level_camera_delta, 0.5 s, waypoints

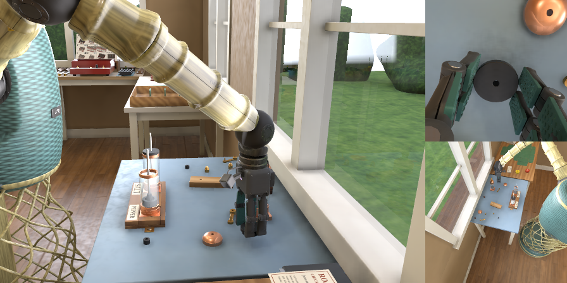R 95 454 807, 1 100 0, -29 0 96, 46. Base. Camera 1310, 0 30 95, 100 -1 0

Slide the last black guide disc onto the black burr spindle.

R372369558500500500490 B500500500
